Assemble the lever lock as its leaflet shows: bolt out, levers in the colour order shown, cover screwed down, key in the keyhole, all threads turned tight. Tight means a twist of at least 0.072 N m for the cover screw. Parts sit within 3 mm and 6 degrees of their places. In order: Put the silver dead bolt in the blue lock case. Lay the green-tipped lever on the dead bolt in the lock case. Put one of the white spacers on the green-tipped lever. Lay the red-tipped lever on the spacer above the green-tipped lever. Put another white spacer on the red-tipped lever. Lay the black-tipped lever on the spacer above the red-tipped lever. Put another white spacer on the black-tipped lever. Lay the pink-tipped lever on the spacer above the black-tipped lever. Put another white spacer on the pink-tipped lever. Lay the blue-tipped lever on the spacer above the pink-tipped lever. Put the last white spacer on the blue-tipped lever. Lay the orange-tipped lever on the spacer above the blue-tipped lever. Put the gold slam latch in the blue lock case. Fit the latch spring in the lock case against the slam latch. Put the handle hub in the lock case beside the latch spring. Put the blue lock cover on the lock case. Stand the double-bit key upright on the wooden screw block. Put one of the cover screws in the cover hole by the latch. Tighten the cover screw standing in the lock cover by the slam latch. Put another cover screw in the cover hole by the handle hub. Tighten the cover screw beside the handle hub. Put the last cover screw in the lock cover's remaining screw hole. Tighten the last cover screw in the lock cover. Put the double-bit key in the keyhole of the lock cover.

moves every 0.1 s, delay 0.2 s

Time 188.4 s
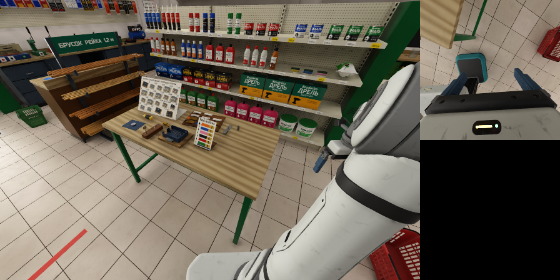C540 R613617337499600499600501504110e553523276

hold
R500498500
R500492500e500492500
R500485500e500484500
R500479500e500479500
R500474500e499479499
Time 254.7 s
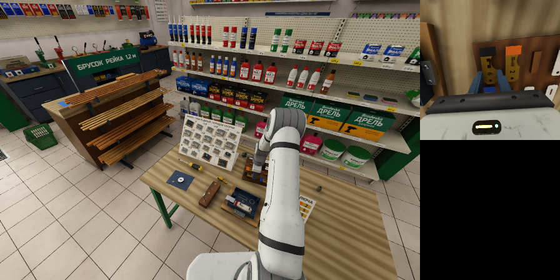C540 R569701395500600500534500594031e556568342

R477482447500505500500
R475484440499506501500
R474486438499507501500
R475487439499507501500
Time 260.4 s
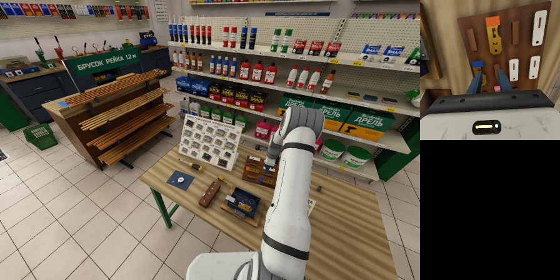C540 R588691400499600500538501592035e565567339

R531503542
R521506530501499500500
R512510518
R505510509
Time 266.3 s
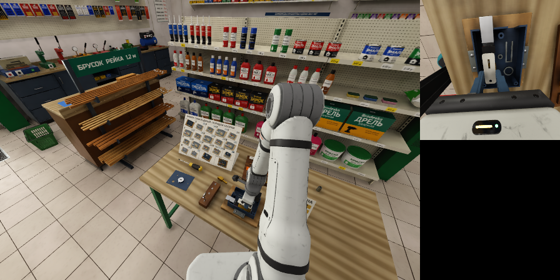C540 R547692343499600499549501587025e544543322

hold
R500504500
R500508500
R500510501
R500510500
R500511500
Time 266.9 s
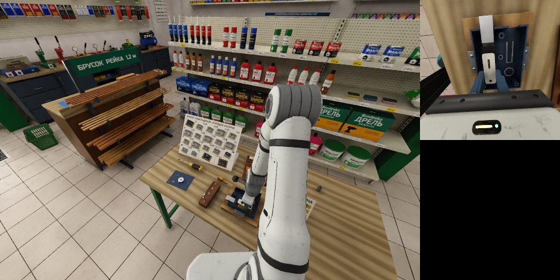C540 R547694343499600499549501587025e544544323

R500511500
R500508500
R500504500
hold
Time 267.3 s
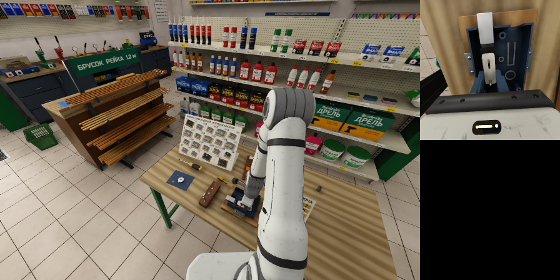C540 R547699343499600499549501587025e545548328

hold
hold
R500500499500500500510
R500500500500500500504
hold
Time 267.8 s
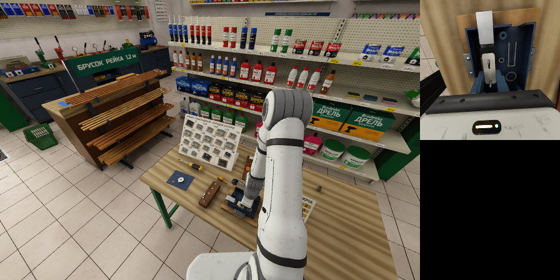C540 R547700343499600499549501587025e545549329

R500500500
hold
hold
hold
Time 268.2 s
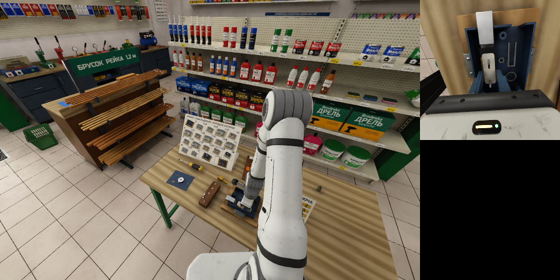C540 R547700343499600499549501587029e545549329

hold
R500486500
R502474502500500500503
R515474509500499500500
R531482519500498500506
R546491530500497500500
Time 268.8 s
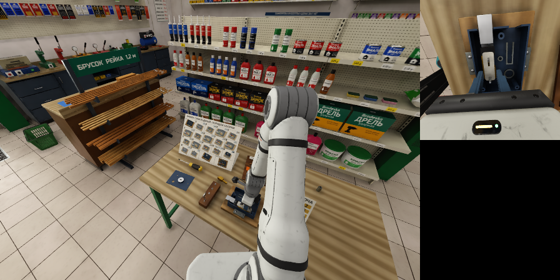C540 R547694344499600499549501587029e545545324

R554499535500496499503
R558503536500496499500
R559503537500496499500
R559502538501496499500
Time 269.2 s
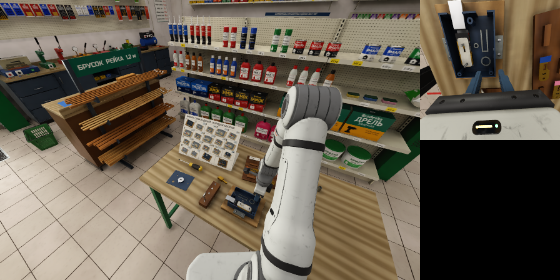C540 R565689355499600499545501589038e555545322

R558503538501496499500
R558503537500496499500
R558503537500495499500
R556503536501496499500
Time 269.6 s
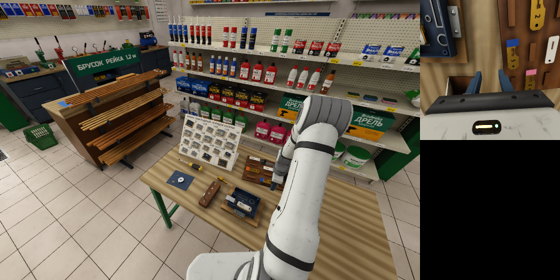C540 R590691371499600500540500592038e568553326

R551503532501497499500
R537506524
R522510515500499500500
R509511507
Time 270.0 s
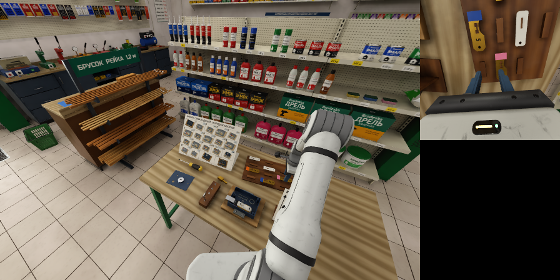C540 R614692386500600500534500594038e579566331

R503510502
R500507500
R499504500
hold
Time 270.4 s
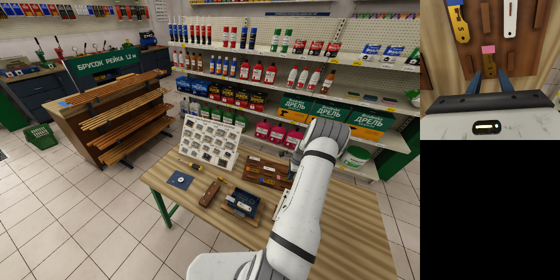C540 R620696390499600500534501594038e583573334

hold
R500500499
hold
hold
hold
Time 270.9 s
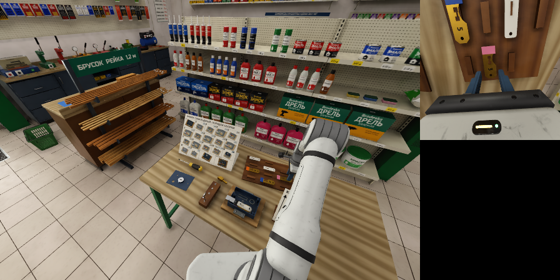C540 R619697390500600500534500594038e583574334

R500508500
R501516500
R501518500
R501512500
R500506500
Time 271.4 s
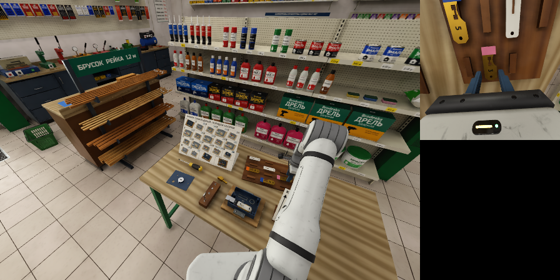C540 R620701390500600500534500594038e584576335

R500502500
hold
R500500500
R500500500500500500496
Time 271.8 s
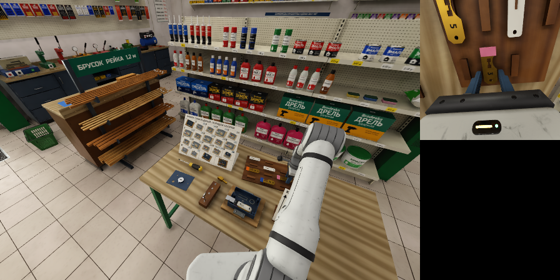C540 R620704390500600500534500594038e585578336

hold
R500500500500500500496
hold
R500499500500500500496
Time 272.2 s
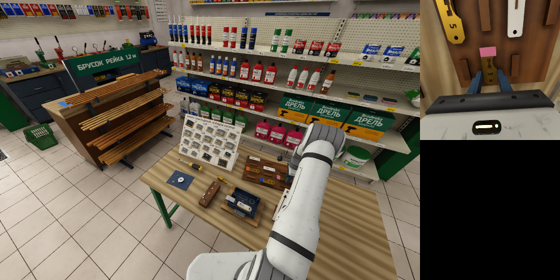C540 R620705390500600500534500594034e585579336

hold
R500500500500500500496
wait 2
R500486500
R496474498
R477473493500501500500
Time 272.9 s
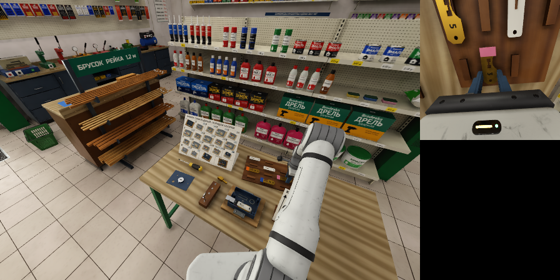C540 R620704390500600500534501594031e585579336

R455481486500503500500
R442486483500504500500
R436489480500504500500
R436490476500504501500
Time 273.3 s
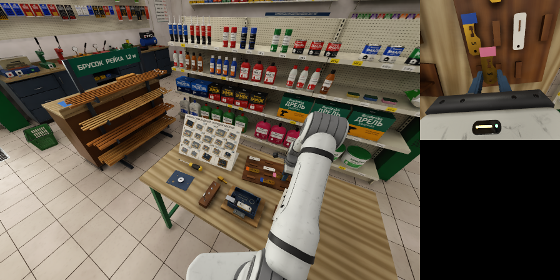C540 R607694386500600500536500593031e578567333

R437491472499504501500
R440491467499504501500
R444491461500504501500
R449490454500504501500
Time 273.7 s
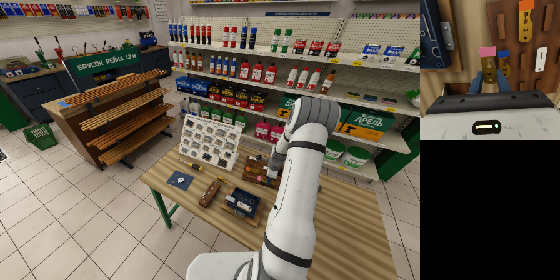C540 R580690376500600500542500591031e563554329

R453490450499504501500
R456491451499504501500
R461493456499503501500
R471499467
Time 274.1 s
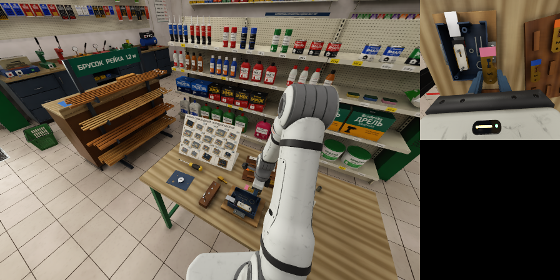C540 R558686356500600500547500588031e551543321

R482506480500501501500
R492512491
R498515497
R500512499
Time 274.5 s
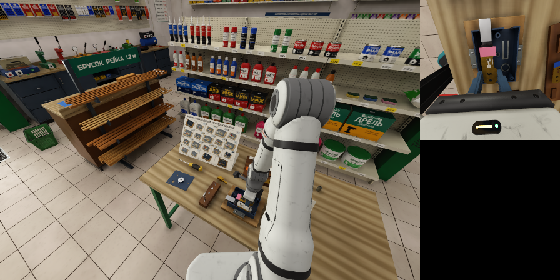C540 R547687343499600500549500587031e544539316

R500508500
R500504500
R500502500
R500501501
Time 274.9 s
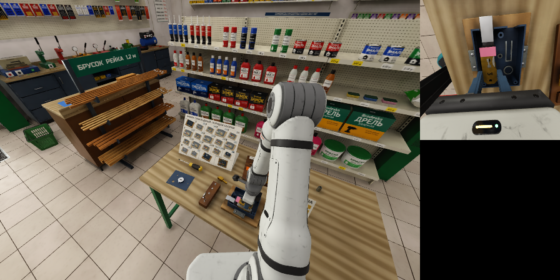C540 R547691343499600500549501587031e544542321

hold
R500500500
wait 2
R500504500
R500509500
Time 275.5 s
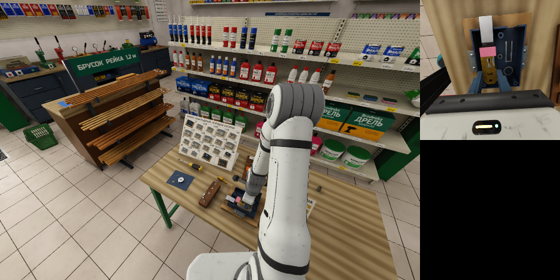C540 R547692343499600500549501587031e544543322

R500510500
R500509500
R500510500
R500511500
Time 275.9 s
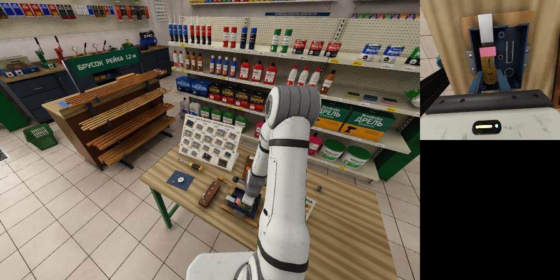C540 R547695343499600499549501587031e545545324

R500508500
R500504500
R500501500
hold
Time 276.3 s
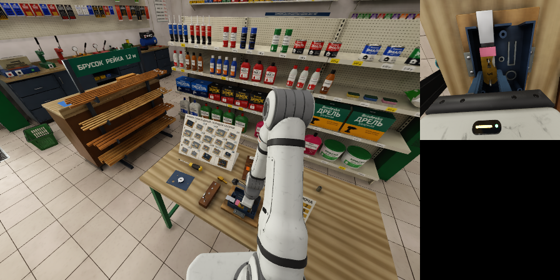C540 R547699343499600500549501587031e545549328

hold
hold
R500500500500500500510
R500500500500500500504
hold
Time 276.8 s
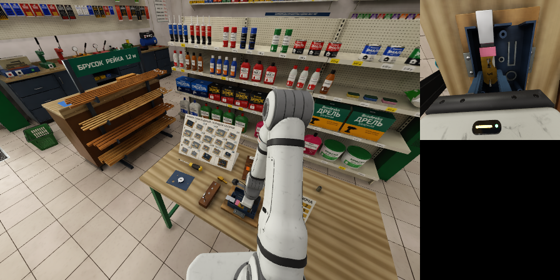C540 R547700343499600500550501587031e545549329

hold
hold
hold
hold
hold
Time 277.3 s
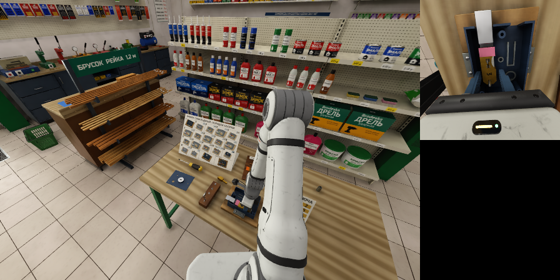C540 R547700344499600500550500587041e545549328

hold
hold
R500487500
R501475502
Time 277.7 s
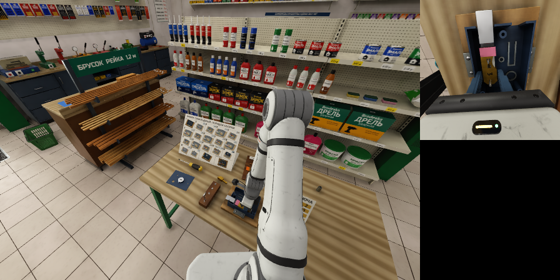C540 R547700343499600500550501587035e545549329

R506474514500499500500
R512481531500498500500
R518491548500497500500
R522498558500497499500
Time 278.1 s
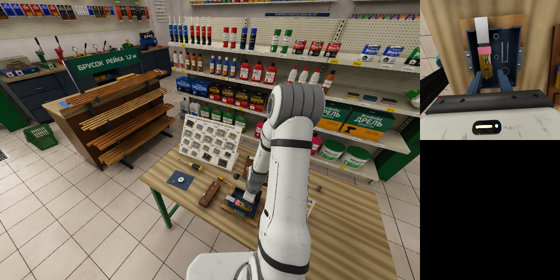C540 R549691348499600500549501587035e545543323

R524502562500497499500
R524502562500497500500
R524502562500497500500
R524502563501496500500
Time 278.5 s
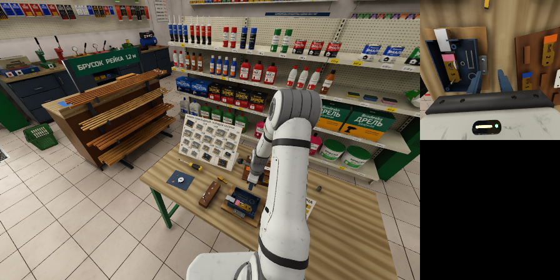C540 R558690372500600499544501590035e549548327

R524503563501496499500
R525503562501496499500
R524502562501496500500
R524502562501497500500
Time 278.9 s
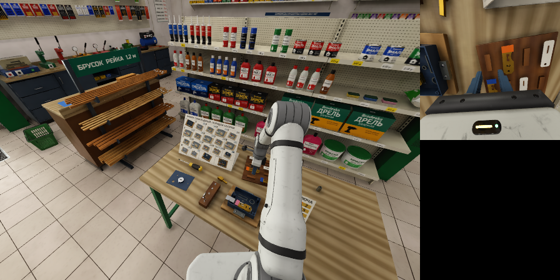C540 R569691399500600499539501592035e554561338

R523502559501497499500
R520503553501497499500
R514507539
R509511524
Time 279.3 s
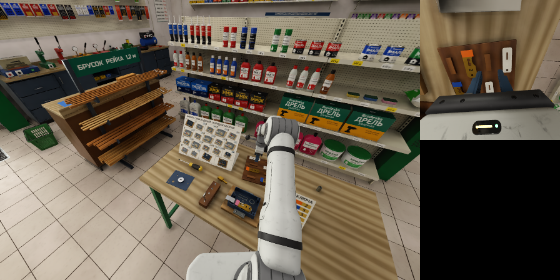C540 R579692425500600499534501594035e558580348

R504511511
R501509503
R500506500
R500504500
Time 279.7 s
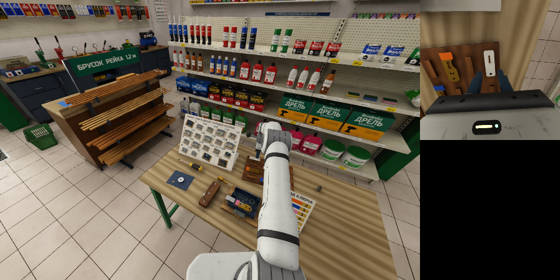C540 R582696434500600500534500594035e560596353

hold
hold
hold
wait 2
R500508499
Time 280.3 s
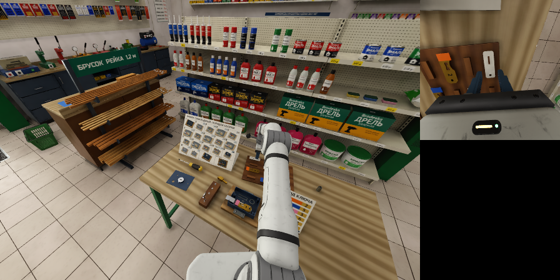C540 R582698434500600500534500594035e560597354

R500516499
R500517500
R500512501
R500506500
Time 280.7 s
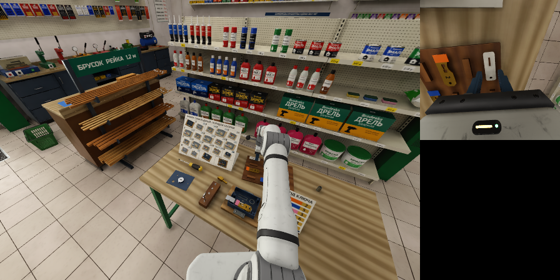C540 R582702434500600500534500594035e560599354

R500502500
hold
R500500499500500500496
hold
hold
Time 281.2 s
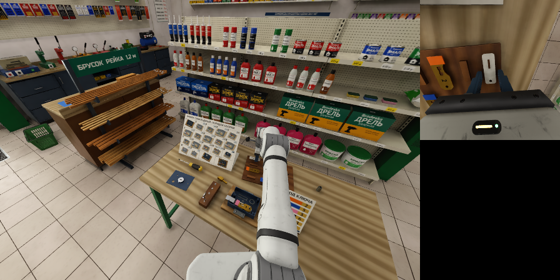C540 R582705434500600500534500594035e560602355

R500499500500500500496
hold
R500500500500500500496
hold
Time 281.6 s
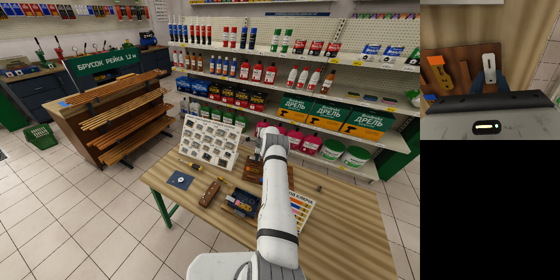C540 R582705434500600500534500594027e560602355

R500500500500500500496
hold
R500500500500500500496
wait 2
R500488500
R499476497
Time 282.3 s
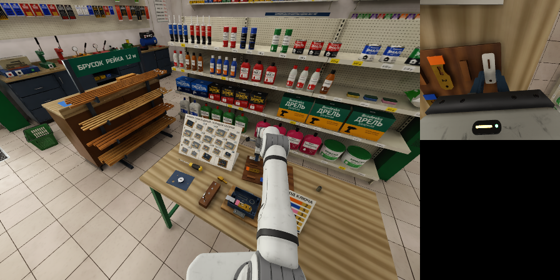C540 R582705434500600500534500594025e560602355

R492473480500501500500
R485480461500502500500
R480486448500503500500
R477490441499503501500
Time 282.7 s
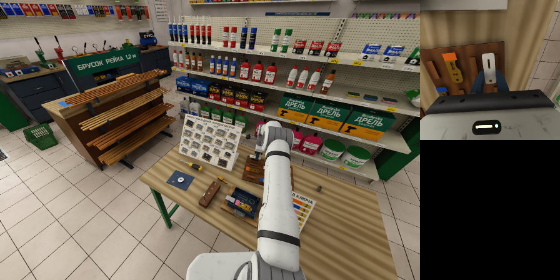C540 R580696428500600500535500594025e559592352

R476492439499503501500
R476492438499504500500
R476492438499504500500
R476492439499503500500
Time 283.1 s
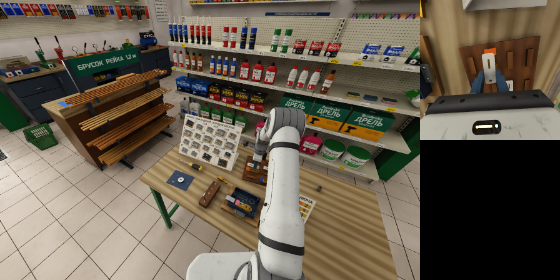C540 R570692404500600501539499592025e555568342

R476492439499503500500
R476492439499504501500
R476492439499504501500
R477492440499504500500
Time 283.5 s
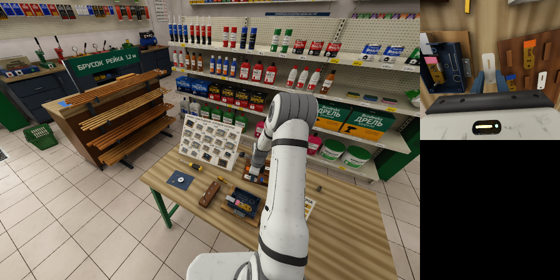C540 R560688377501600500544499590025e550552331

R478492443499504500500
R480494448
R485500462499501500500
R491507478
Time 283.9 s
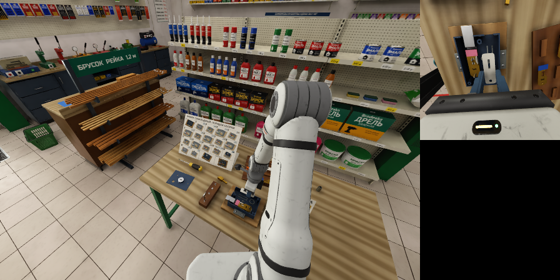C540 R550685352500600500549500587025e545541319

R496512491
R499514497
R500512500
R500509500
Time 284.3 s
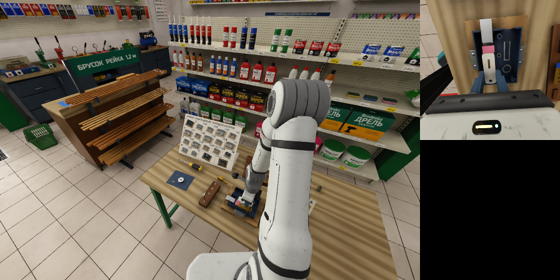C540 R547688343501600499549501587025e543539317

R500505500
R500502500
R500501500
hold
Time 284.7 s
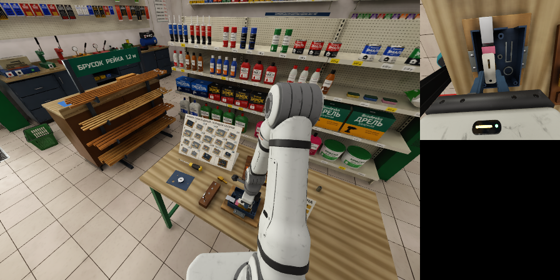C540 R547692343501600499549501587025e543542321

hold
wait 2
R500504500
R500508500
R500509500
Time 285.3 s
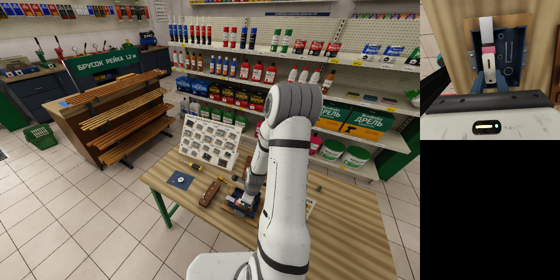C540 R547692343501600499549500587025e543543322

R500509500
R500510500
R500510500
R500507500
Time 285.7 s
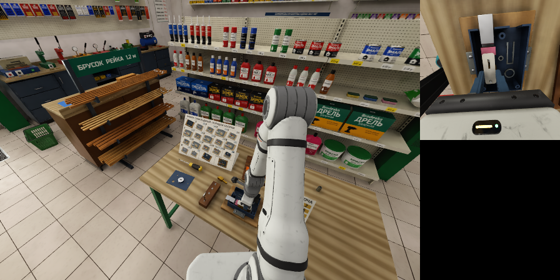C540 R547696343501600499549500587025e544546325

R500503500
hold
hold
R500500500500500500510
R500500500500500500504
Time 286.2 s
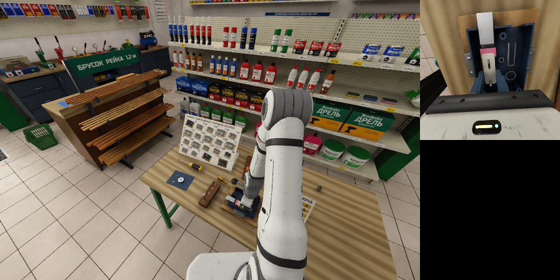C540 R547699343501600499549500587025e544548328

hold
R500500500500500500496
hold
hold
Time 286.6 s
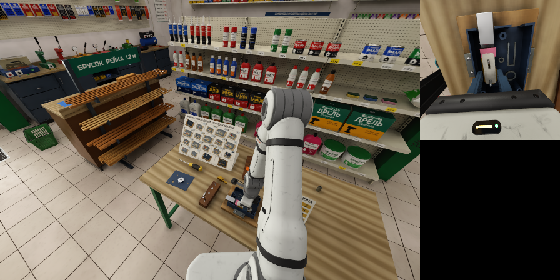C540 R547699343501600499550500587029e544548328

hold
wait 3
R500488500500500500497
R502478501
R511476509500499500503
